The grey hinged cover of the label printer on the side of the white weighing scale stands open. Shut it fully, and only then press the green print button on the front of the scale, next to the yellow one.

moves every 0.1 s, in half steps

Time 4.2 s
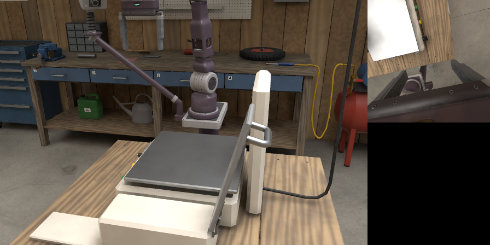C522 R466543527500600500403500524110e512498562

R500500500500500500482
R511500485497500501500
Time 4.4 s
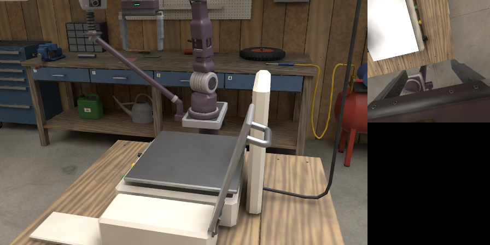C522 R466543527500600500403500524110e512498562

R526498464494500503475
R545498438487498506500
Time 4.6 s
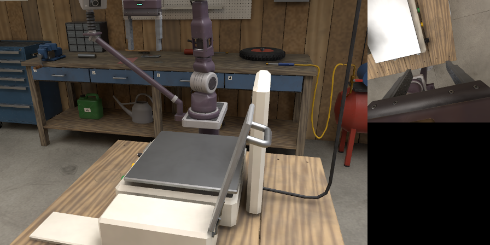C522 R468543524499600498403500524085e513498562

R559496418483498509494
R569494408481498510500
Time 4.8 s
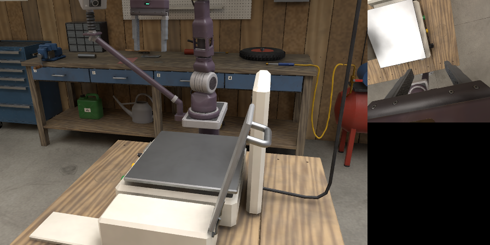C522 R473542517496600494403498523079e515498563

R573494401479498509493
R574494400477498508500
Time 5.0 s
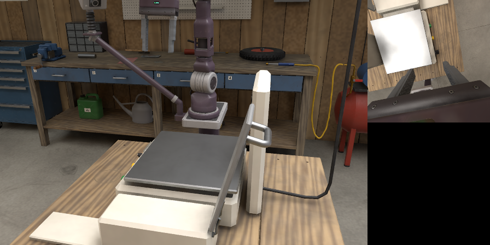C522 R479542508493599488403496523072e517497564

R574494400477498508493
R572494400479498509500
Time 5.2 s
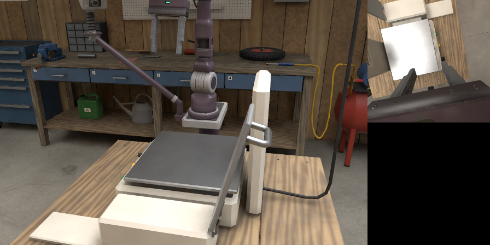C522 R488541496490597479403494523065e518497564

R573494399479496509493
R574494400477496508500
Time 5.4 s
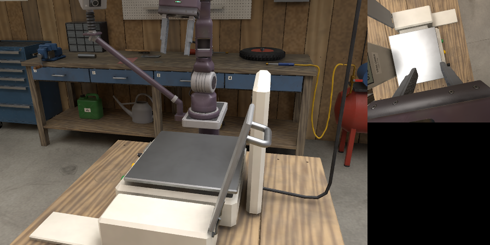C522 R493541489487596475403493522058e518498562

R574494400477498508493
R573492401477498508500
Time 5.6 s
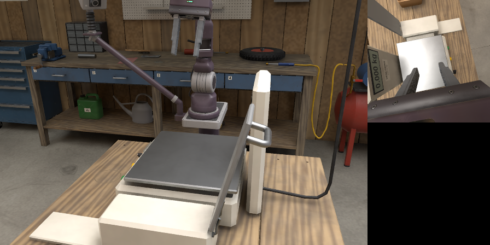C522 R502540477484593467403491522051e518498560

R573494399479498509494
R573492399478496510500
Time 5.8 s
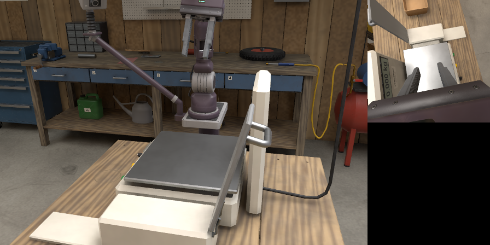C522 R509540468482590461403490522045e518498555

R574492397476496509496
R575494398476496509500
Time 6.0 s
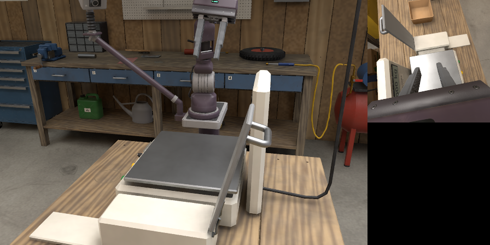C522 R515539459479587455403488522041e519499550

R574496397477498508497
R572500396479498509500
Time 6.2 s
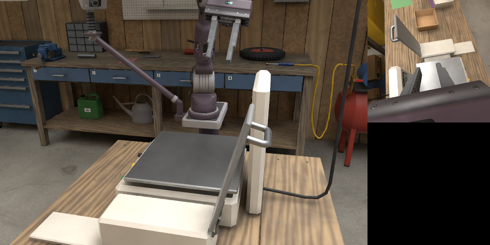C522 R521539452477584451403487522038e520501543

R569504397479498509500
R566512395479496509500
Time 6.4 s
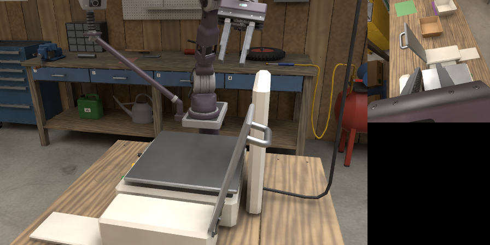C522 R529539440475579444404485523038e523504535

R563518395479496509497
R556528396482496508500
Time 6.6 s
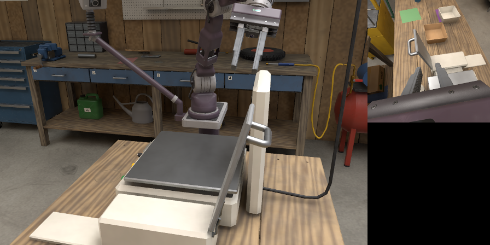C522 R535541430473575439404484523035e527508528

R550540397482498508500
R544550401484498507500
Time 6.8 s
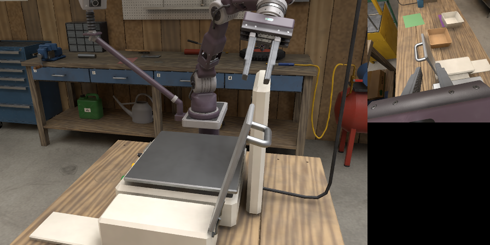C522 R539545421472571436404483523035e531513521

R539554405484498507500
R531550419488498505500
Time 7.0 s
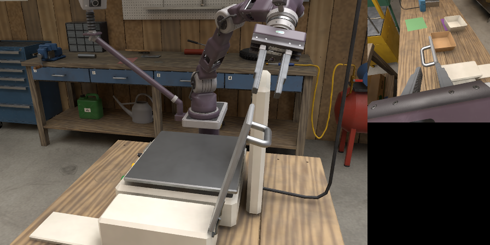C522 R543550413471568433404482524035e535519514

R524540435491498504500
R512524459
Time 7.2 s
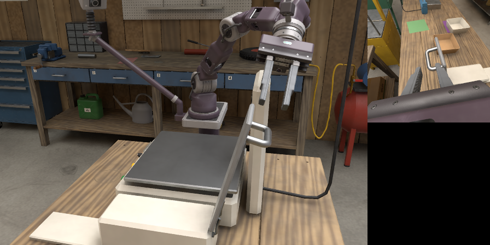C522 R545554407470566431405482524035e539524510

R507512481496500502500
R501504494497500501500
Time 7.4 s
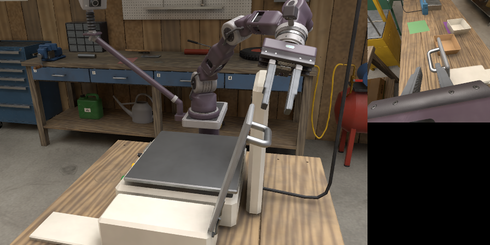C522 R545555406470566431405482524035e540527508

hold
R498498499
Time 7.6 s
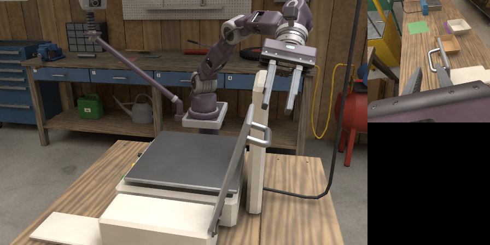C522 R546555406470565430405482524035e540527508

R496502495
R491516483
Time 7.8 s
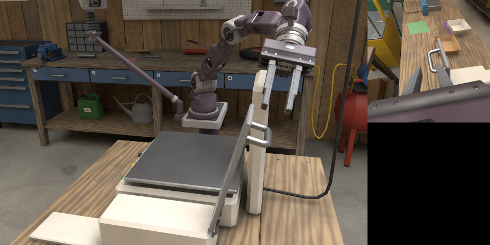C522 R545555405470565430405482524035e540527508

R486530469
R483536462
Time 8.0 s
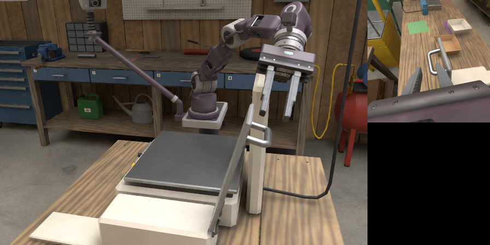C522 R544558402470565430405482524035e540529506

R484530468
R480512484501500494500
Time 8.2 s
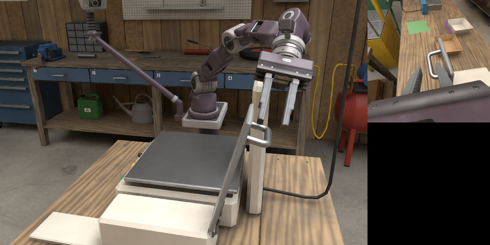C522 R542561399470565430405482524035e540532503

R474496497503500488500
R467484504504500481500
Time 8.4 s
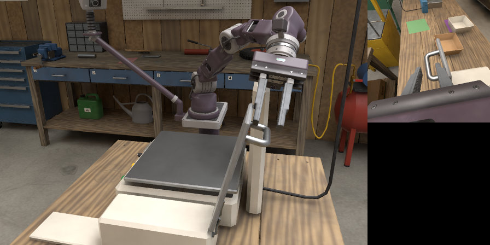C522 R539560399473567431404486524035e538532503

R468486507505500480500
R466492503505500480500
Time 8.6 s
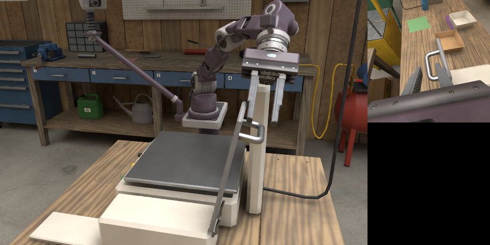C522 R536559400478570432403492523035e534531503

R464498498504500481500
R464506491500500484500
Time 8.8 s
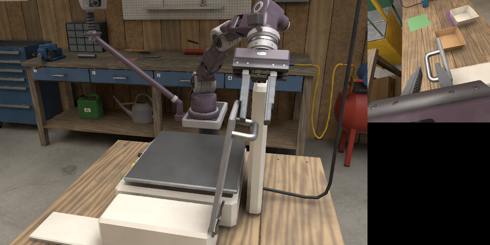C522 R533559399483572433403498523035e531530503

R466512487499502486500
R470516485499500486500
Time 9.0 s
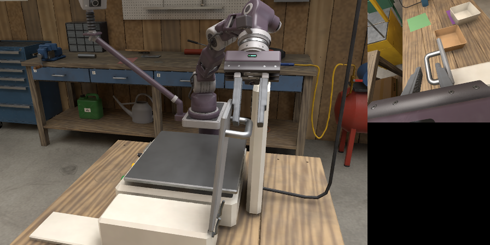C522 R530560398485572433403503524035e528530502

R471518486502500485465
R470514487502500485500
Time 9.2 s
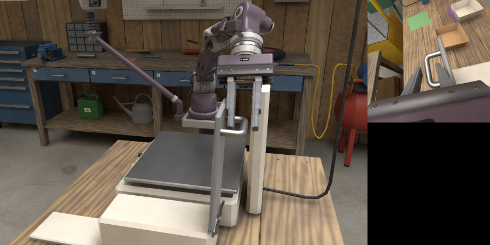C522 R527562396489574433403508524035e525531501

R474510492501500487500
R484506495
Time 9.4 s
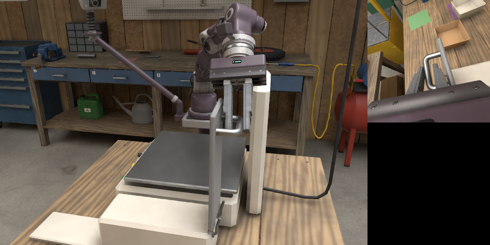C522 R525563396493574433404512524014e523532500

hold
hold
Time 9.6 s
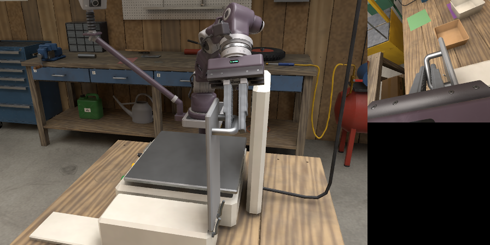C522 R524563396492574433404512525014e522531501

R501502498500498500500
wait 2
R487500502501496491500
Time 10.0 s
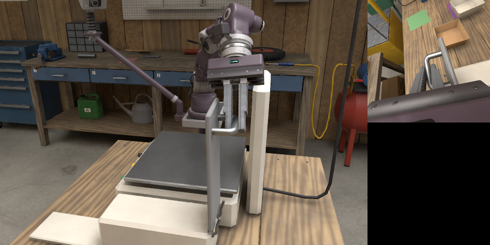C522 R524562396492574433404512525013e522531501

R471498506501496482500
R452498511502496473500e427486513
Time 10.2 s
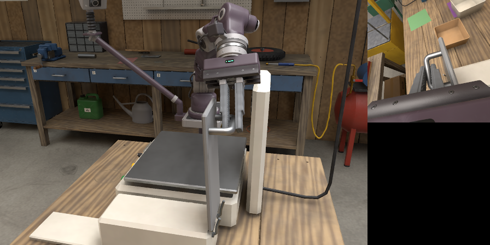C522 R522562397496574433405517525014e518529502

R438502515504494472500
R416508521506494478500
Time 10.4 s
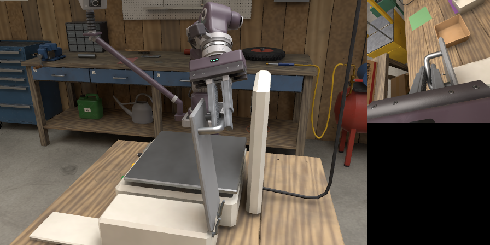C522 R516562398504574433406526524014e511528504

R401516523507494488500
R393528526506496494500
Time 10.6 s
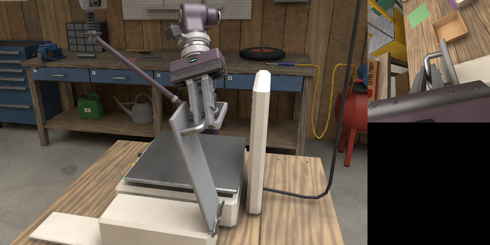C522 R507562400509576435408532523014e504528504

R393540526506496497500
R394552524505496496500
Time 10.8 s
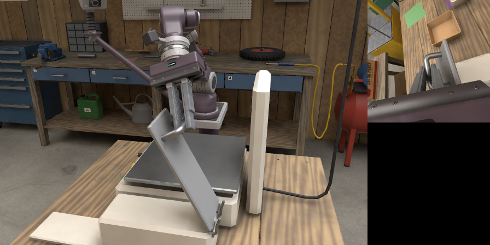C522 R497565403511577437409533523014e497529506

R398562524504496493500
R406572522503496490500
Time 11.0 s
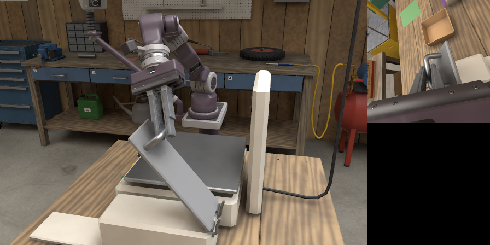C522 R488570405514577438410536523014e490530508

R413580519503494488500
R423588518503494488500
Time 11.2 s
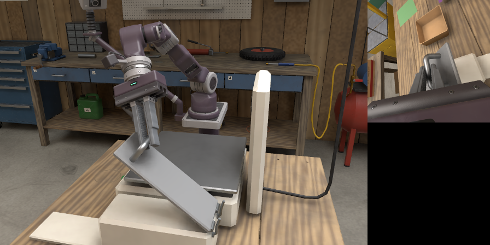C522 R481575407518577439411539523014e483534509

R431594515503496490500
R442596513502496492500
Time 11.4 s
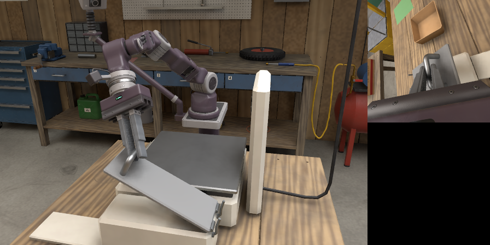C522 R472585409523576440413544522014e476538509

R453594510503496495500
R466582506504496498500
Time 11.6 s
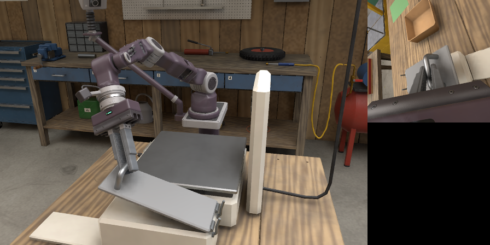C522 R468594411527576441414547522014e472543509

R475568504503496502500
R483554502
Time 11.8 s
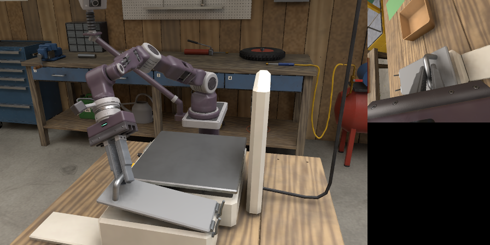C522 R465601411528577442415547522014e470547508

R488544500
R494536499501498503500
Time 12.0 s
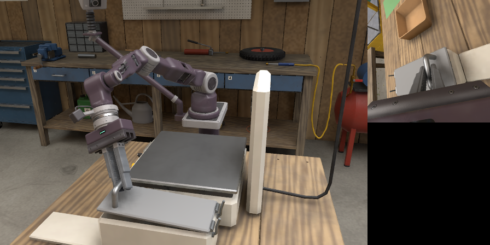C522 R464605412528577443415547522014e469549508

R497532498e492518498
R497526498e494516499
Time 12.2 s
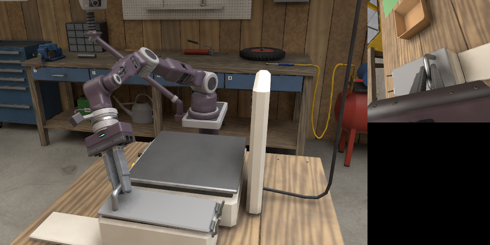C522 R464607412528577443415547521014e468550508

Re497510498
hold
